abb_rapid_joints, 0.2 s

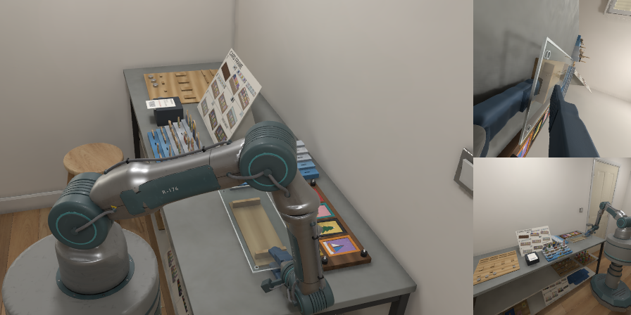R joints 13 60 107 66 76 -77, 483 120 48, -12 94 -33, -3 32 95, 24. Torso joints 194. Base. Camera 209 -877 974, 13 84 -52, 99 -14 3
MoveAbsJ [13.1,60.3,106.8,65.8,75.9,-77.3], vmax, fine, tool0;
g_MoveTo 24.3;
Set_torso [194.4];
Set_base [0.0,0.0,0.0];

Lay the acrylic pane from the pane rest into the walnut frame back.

MoveAbsJ [14.0,61.8,105.7,66.5,82.5,-78.5], vmax, fine, tool0;
Set_base [0.0,-0.2,0.0];
